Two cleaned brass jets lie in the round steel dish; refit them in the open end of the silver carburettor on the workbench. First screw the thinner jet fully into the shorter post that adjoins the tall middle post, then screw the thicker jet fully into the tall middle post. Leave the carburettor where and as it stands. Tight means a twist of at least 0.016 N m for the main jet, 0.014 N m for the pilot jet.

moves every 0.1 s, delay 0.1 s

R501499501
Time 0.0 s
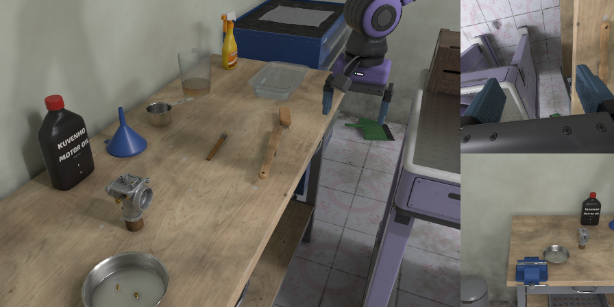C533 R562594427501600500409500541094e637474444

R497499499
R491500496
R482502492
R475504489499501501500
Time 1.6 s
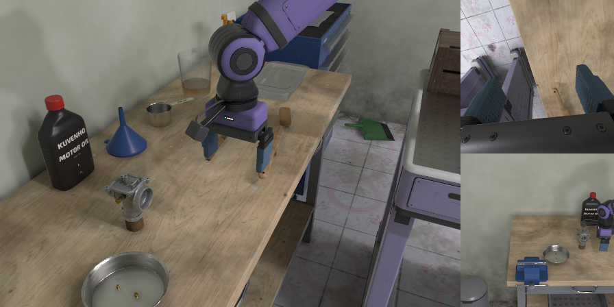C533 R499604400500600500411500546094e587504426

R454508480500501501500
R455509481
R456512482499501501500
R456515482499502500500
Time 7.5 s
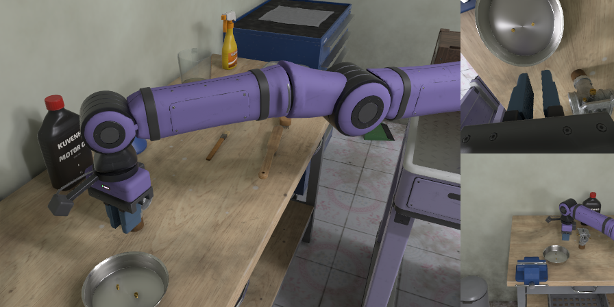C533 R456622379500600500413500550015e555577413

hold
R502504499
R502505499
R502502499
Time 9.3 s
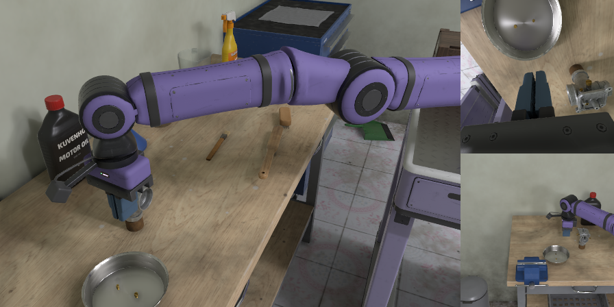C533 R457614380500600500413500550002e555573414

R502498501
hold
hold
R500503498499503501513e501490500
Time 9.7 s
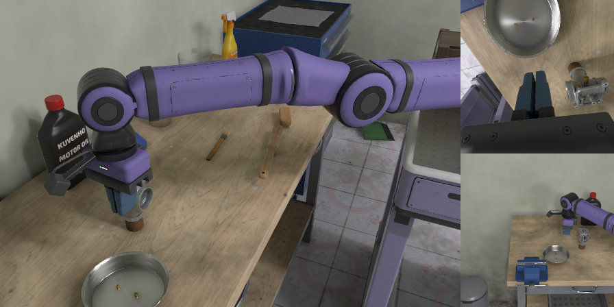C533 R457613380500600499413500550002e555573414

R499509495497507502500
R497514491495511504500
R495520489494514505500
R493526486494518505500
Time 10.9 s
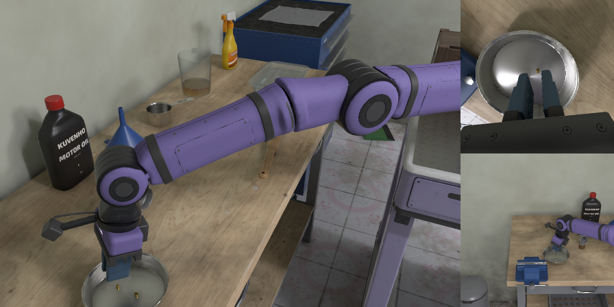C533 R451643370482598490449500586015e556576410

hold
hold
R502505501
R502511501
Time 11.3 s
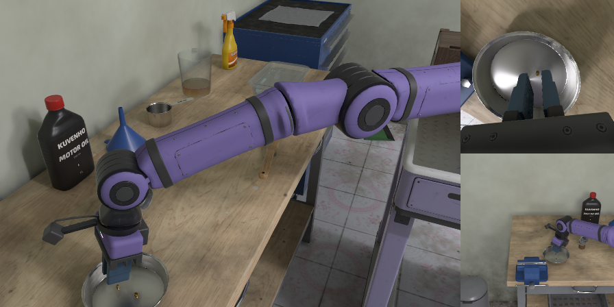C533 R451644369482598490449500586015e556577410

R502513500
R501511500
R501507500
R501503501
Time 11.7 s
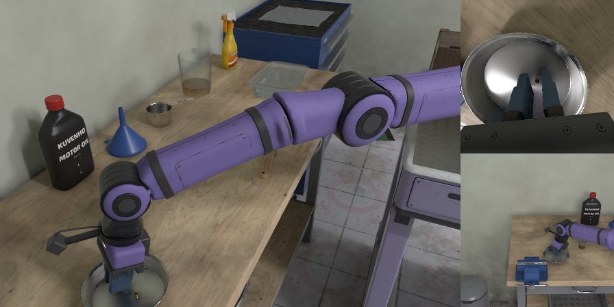C533 R451650369482598490449500586015e556582410

R502500500
hold
hold
hold
R501498501500501500491
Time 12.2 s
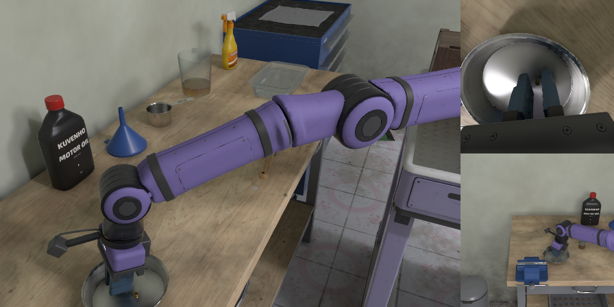C533 R451650369482598490449500586015e556582410

hold
hold
hold
R502495501500500501497
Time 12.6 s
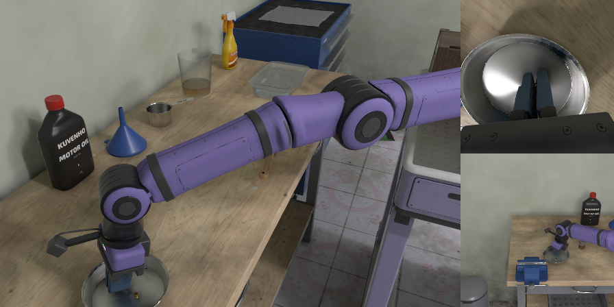C533 R451650369482598490449500586004e556582410

R502489501
R502480501
R501472503499500500508
R501465509499498500500
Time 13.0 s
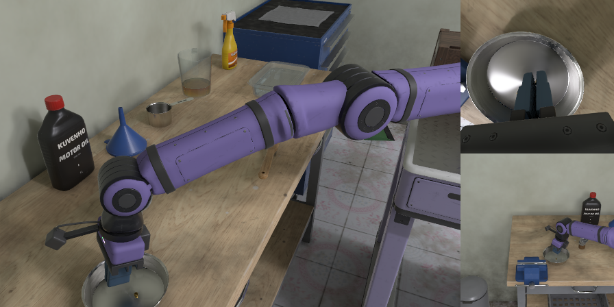C533 R451643370482598489449500586004e557575410

R500460516500495500500
R499457521500491500500
R499458526500488500500
R499460531500485500500
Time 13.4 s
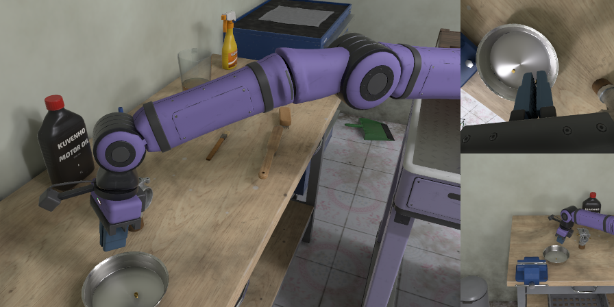C533 R450624380483598487437500578004e557561416

R499465534501481500500
R498471538500479500500
R497478542500479500500
R497486544500479500500
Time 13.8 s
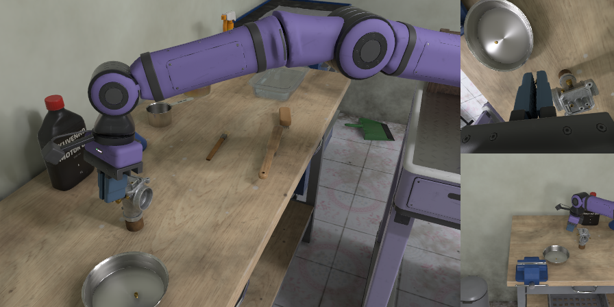C533 R448614394488598483418500558004e556555427

R497493544500479500500
R498496539500481500500
R499497532500483500500
R500497523500486501500
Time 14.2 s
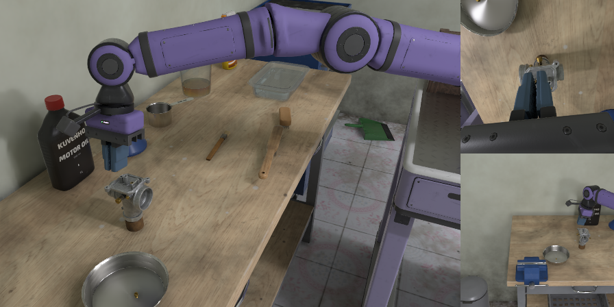C533 R446612411494598480405500532004e553559437

R500498516500490501500
R501498509501494500500
hold
R502498501500499500500
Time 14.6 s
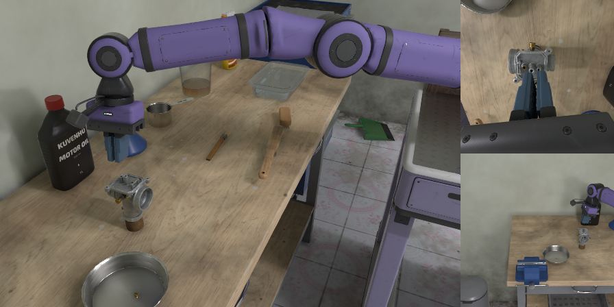C533 R446612415495598480402500522004e552562439

hold
hold
R501503501
R501507501
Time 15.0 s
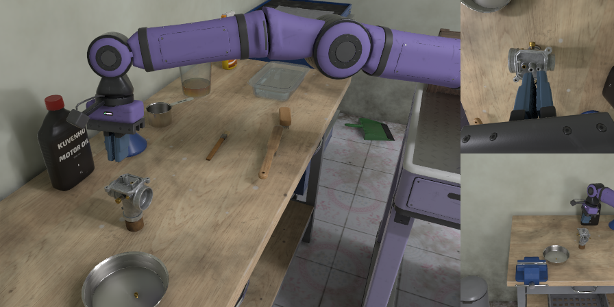C533 R446612415496598480402500521004e552563439

R501510501
R502510501
R502510501
R502507500
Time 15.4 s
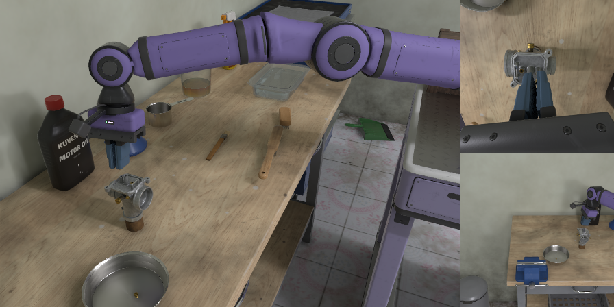C533 R446618416496598480402500521004e552563440

R501504500
R502502500
R502500501
hold
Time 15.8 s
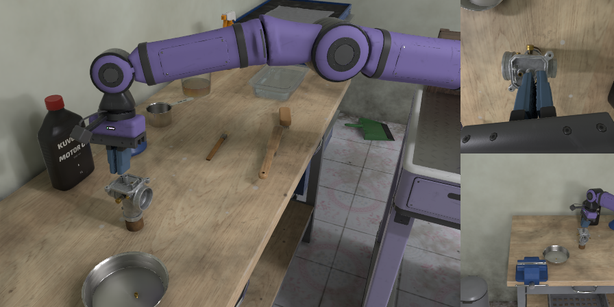C533 R446619415496598480402500521004e552564440

hold
hold
R502500500
R502502500
R502502500
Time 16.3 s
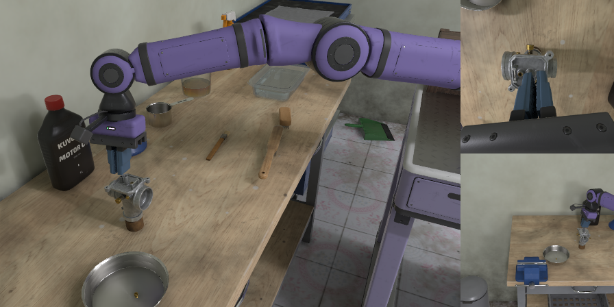C533 R446620415496598480402500521005e552564440

hold
hold
R501499500500501500500
R501499500500504500500
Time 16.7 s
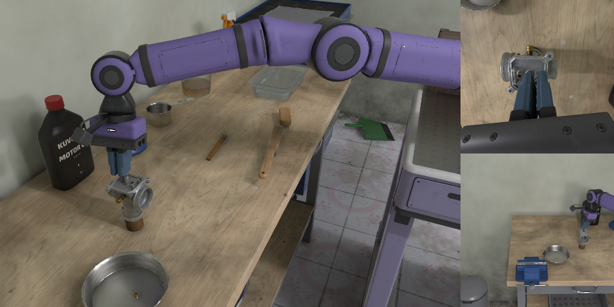C533 R446620415495598480403500523005e551564440

R502499500500507500500
R502499500500512500500
R502499500499516500500
R502499500499517500500
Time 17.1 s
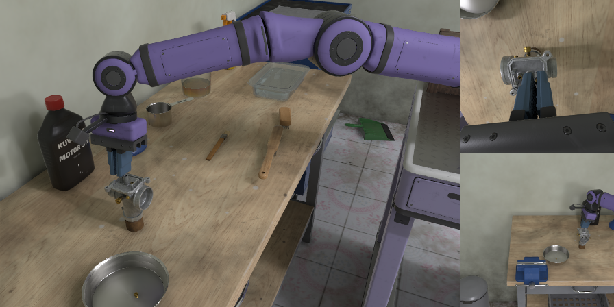C533 R446620415492598481409500541005e553559440

R501500501500517500500
R501499500500517500500
R502499500500518500500
R502499500500518500500
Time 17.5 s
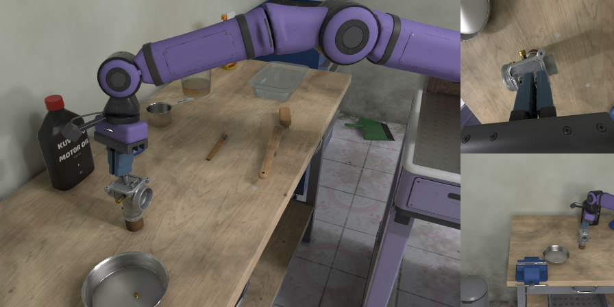C533 R446620415487598484423500564005e554553438

R501499500500517500500
R501499500500517500500
R502499500500516500500
R502499501500514500500
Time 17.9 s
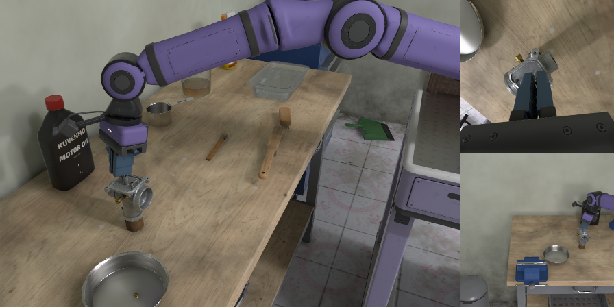C533 R446620415483598487439500579005e556550436

R501498500500510500500
R501498500
hold
hold
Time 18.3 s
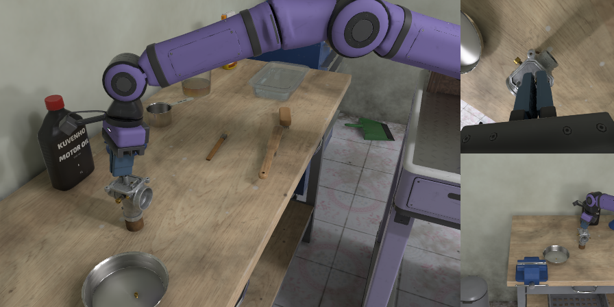C533 R446620415482598489446500584005e556549435

hold
hold
hold
hold
R501497500500500500510
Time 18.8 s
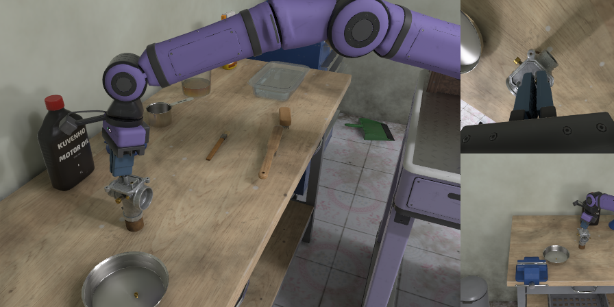C533 R446620415482598489446500584005e556549435

hold
hold
R502498501
R502498501500496500500
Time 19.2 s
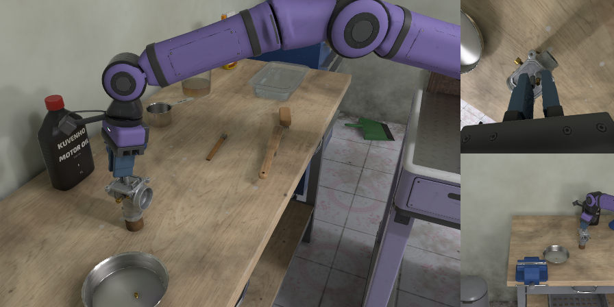C533 R446620415483598489446500584015e556549435

R502498501501488499500
R501498501503478498500
R501497500505469498500
R502498500506461498500
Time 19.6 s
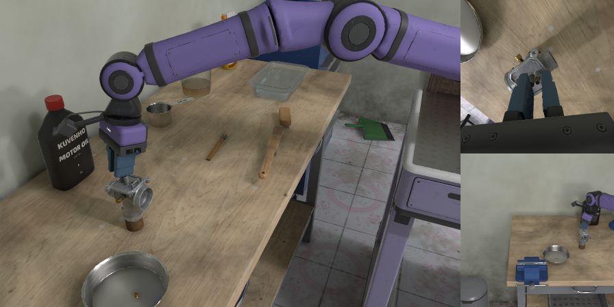C533 R446620415487599488428499569015e554555436

R502498501507454498500
R502499501508450500500
R502499501508449501500
R502498501508449502500
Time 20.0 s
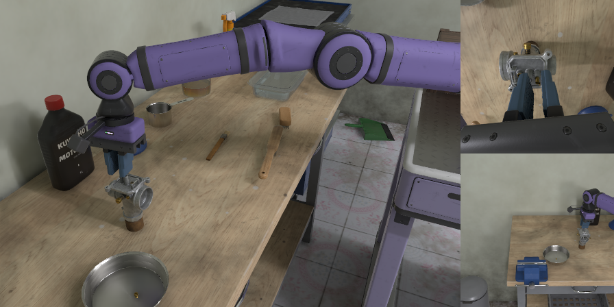C533 R446619415496600495400496497015e551570434

R502500500507449503500
R502498500505448503500
R502498501503449502500
R501500500503452501500
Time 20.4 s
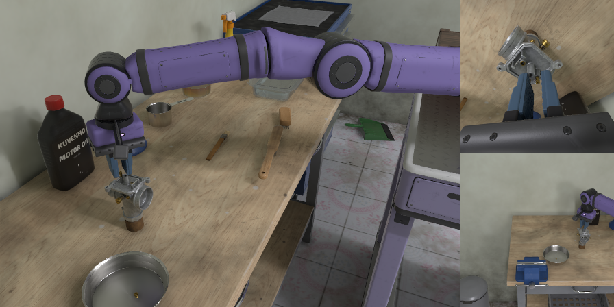C533 R446620415495600499431496427015e551569434

R501498500502457501500
R502500500502464500500
R502499502502474500500
R502500500501483500500
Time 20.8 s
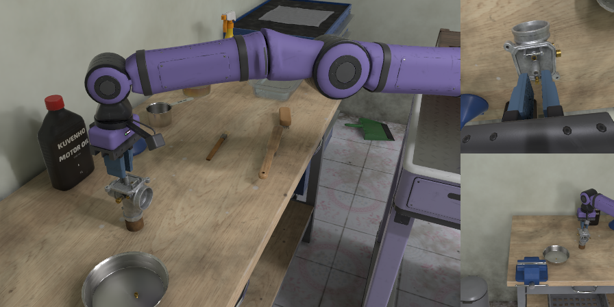C533 R446620415496600500474499403015e551572433

R502498500500492501500
hold
R502497501
hold
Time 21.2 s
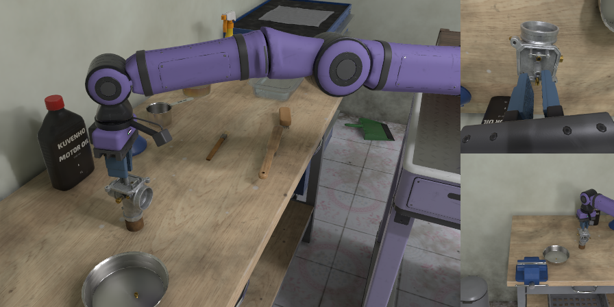C533 R446620415495600499485499401015e551569434

R502498501500500500492
hold
hold
R501499501500501500497
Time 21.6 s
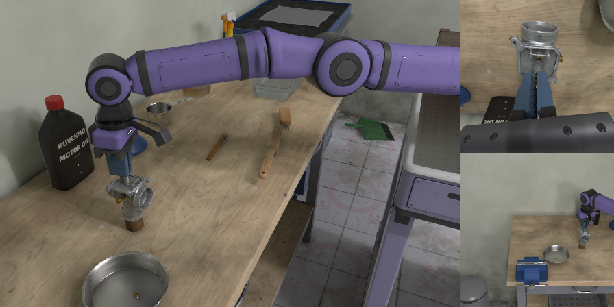C533 R446620415495600499486499401005e551569434

hold
hold
R502498501500500500508
hold
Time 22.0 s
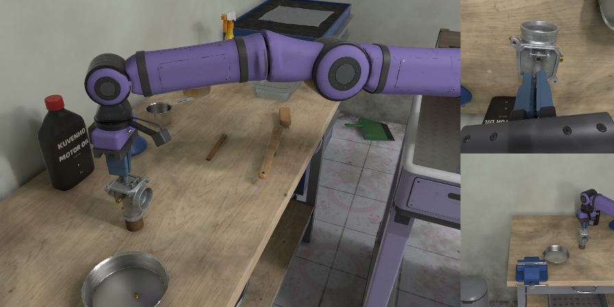C533 R446620415495600500485499401004e551571434

hold
R502499500499505500500
R502499500499514500500
R502499501499524500500
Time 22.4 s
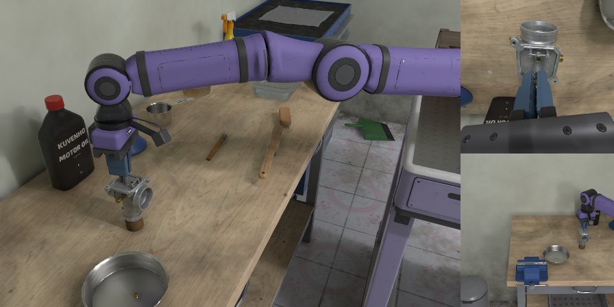C533 R446620415496600499479498402005e551571434

R502500500498533500500
R502500500498538500500
R501499501498539499500
R501499500498539499500
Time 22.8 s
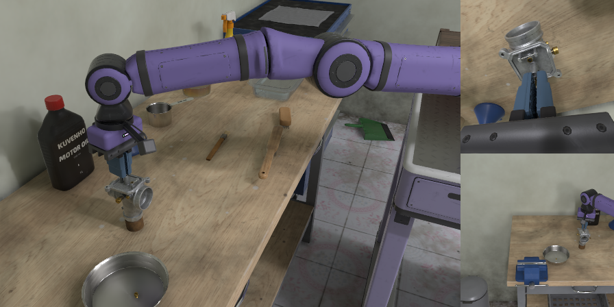C533 R446620415495600499429496430005e551572433

R502500500498539499500
R502499500498540500500
R502499501498540500500
R502499501498540499500
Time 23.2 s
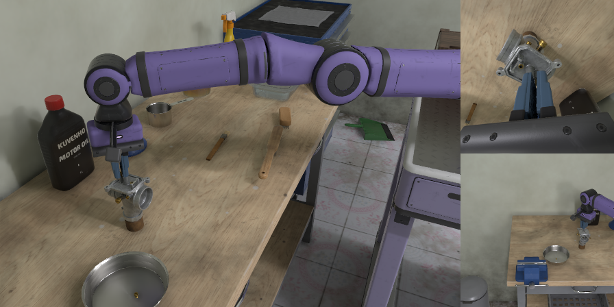C533 R446620415495600499403495475005e551571433

R501499501498539499500
R501499501498540500500
R502499501498540500500
R502499501498539499500
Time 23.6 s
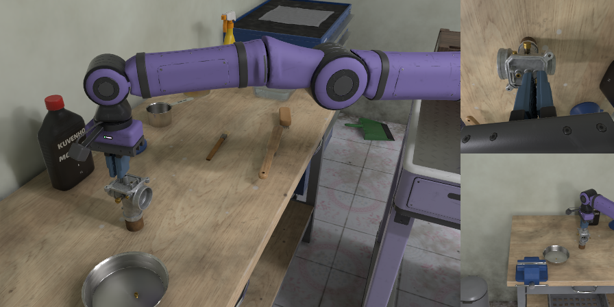C533 R446620415495600499409496541005e551572433

R502499501498540499500
R502499501498539500500
R502499501498540500500
R501499501498540500500
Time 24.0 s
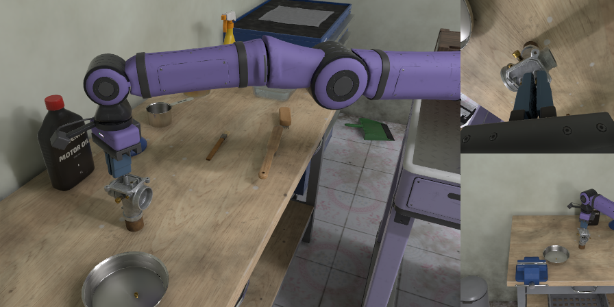C533 R446620415495600499442498581005e551572433

R501499500498539499500
R502499500498539499500
R502498501498540500500
R502498501498540500500
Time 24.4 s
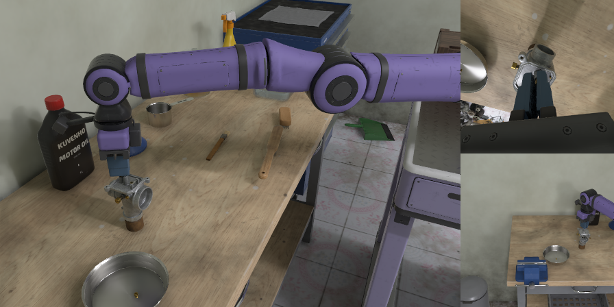C533 R445620416495600500506501600005e551574432

R502498501498539500500
R502498500498539500500
R502498500498540500500
R502499501498540499500
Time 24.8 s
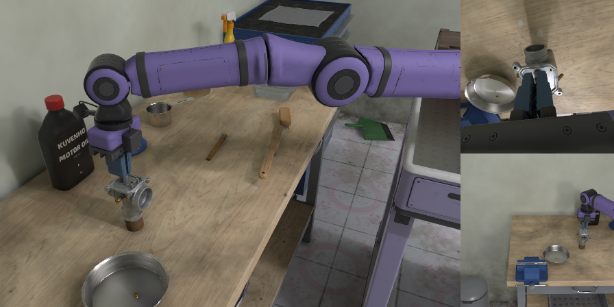C533 R446620416495600500555503584005e551572432

R502499501497540499500
R502499501497540500500
R502499500498540500500
R502499500498539500500
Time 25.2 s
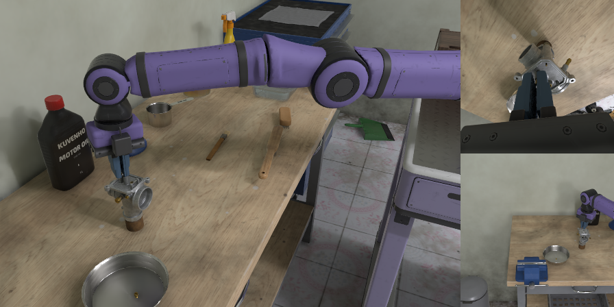C533 R446620416495600499595505530005e551572432

R502499501498540499500
R502499501498540499500
R502499501498540500500
R502499500498540500500
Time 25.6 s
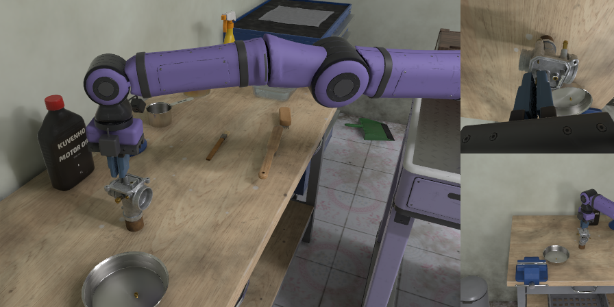C533 R446620416496600499598504479005e551571431

R502498500498540499500
R502499501498540499500
R502499501498537500500
R502499500499529500500
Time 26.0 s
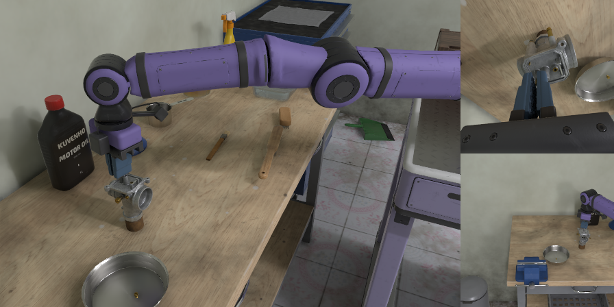C533 R446620416496600499569502427005e551571431

R502498500499520500500
R502498500499509500500
hold
R502498501500500500500
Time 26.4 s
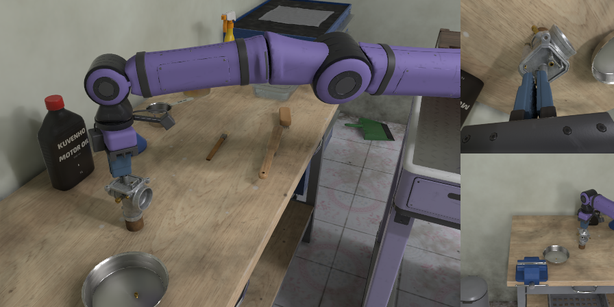C533 R446620416495600499549501413005e552571431

hold
R502498500500500500510
hold
hold
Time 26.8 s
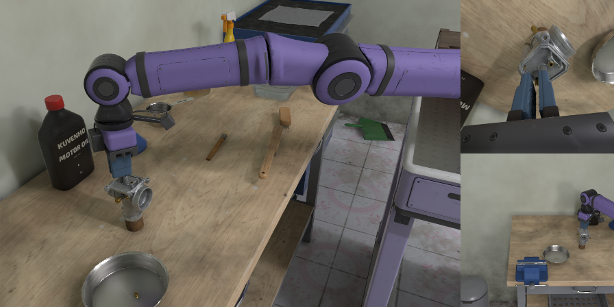C533 R446620415496600499549501413015e551571431

hold
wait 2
R502498501500491500500
R502497501501480501500
R501497501502467501500
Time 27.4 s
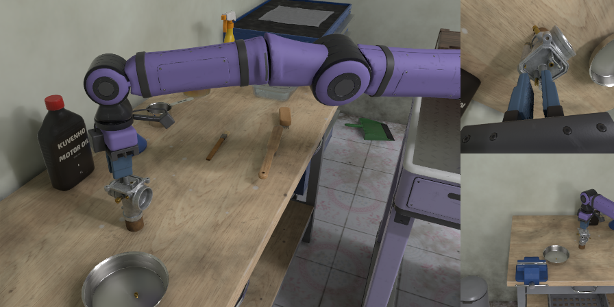C533 R446620416496600499561502420015e552570431

R501496500502455501500
R502499501503450501500
R502497501503450501500
R502497501502450501500
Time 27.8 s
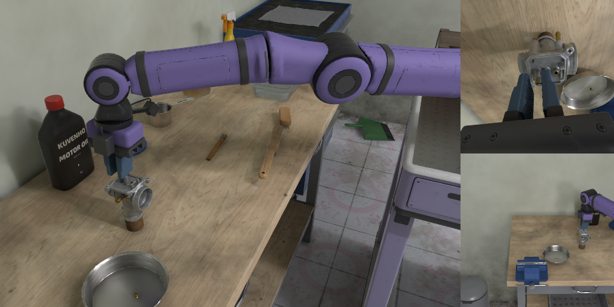C533 R446620415495600499599505488015e551570431

R501500502502450501500
R502497501503450501500
R502499500503450501500
R501499500503450501500
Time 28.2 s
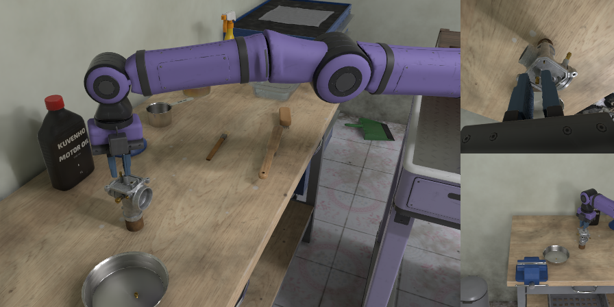C533 R446620416495600499580505560015e551570432

R502498501502451501500
R502499501503450500500
R502497500503449501500
R502500500503450501500
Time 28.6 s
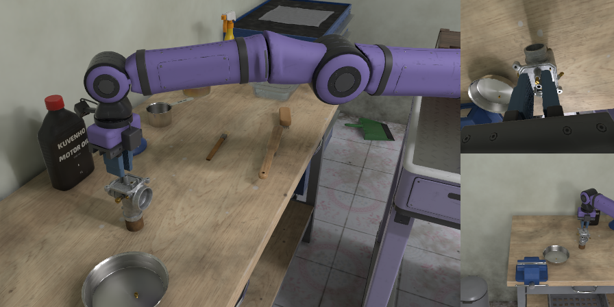C533 R445620415495600499527502596015e551571432

R502496501502450501500
R502499501503450501500
R502499500503450501500
R502497500503451501500
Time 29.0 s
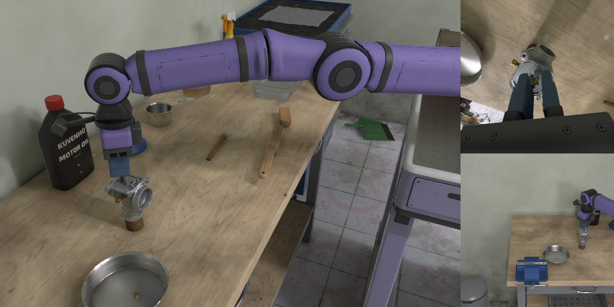C533 R446620415495600499446498584015e551569433

R501498501503450501500
R501498501503449501500
R502499501503450501500
R502499501503450501500
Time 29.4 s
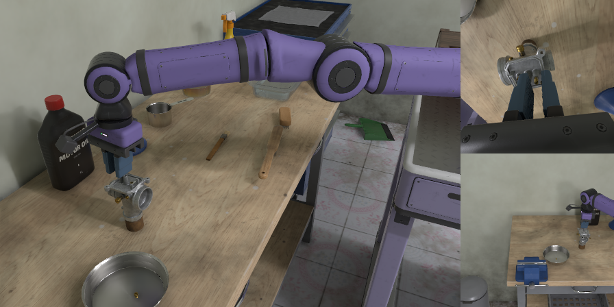C533 R445620415495600499405495532015e551570433

R502497501503450501500
R501498500503449500500
R501498501503450501500
R502500500503451501500
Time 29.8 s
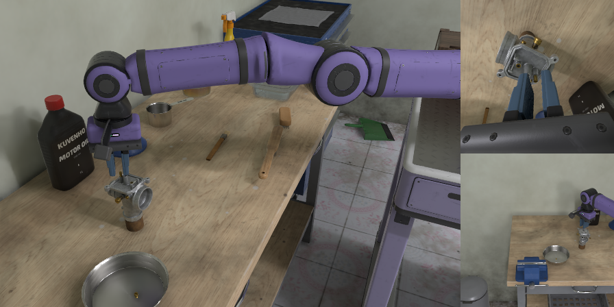C533 R445620416494600499414495450015e551573433

R502496501503450501500
R502499500503450501500
R502500501503451501500
R502498501502462500500
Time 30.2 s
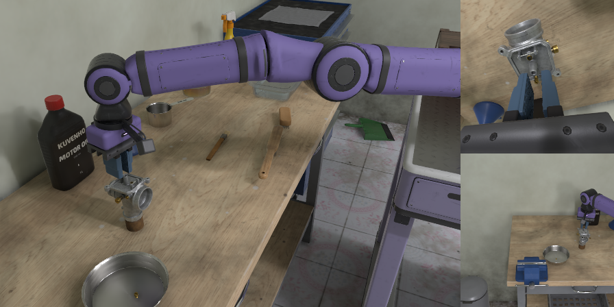C533 R445620416494600499468498405015e551570434

R501501500501474500500
R502499500501487500500
R502497501500496501500
hold
